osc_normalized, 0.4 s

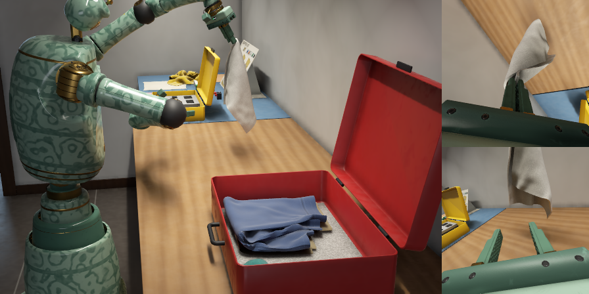R 468 36 184, 86 50 -9, 50 -86 0, 50. L 654 75 436, 47 -2 -88, -56 77 -31, 3. Base. Camera 165 -2096 731, 19 93 -30, 98 -20 -2

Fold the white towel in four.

[-0.004, 0.011, -0.008, -0.002, 0.003, -0.016, 0.09, 0.008, -0.001, 0.001, -0.020, -0.001, 0.036, 1.00, 0.000, 0.000, 0.000]
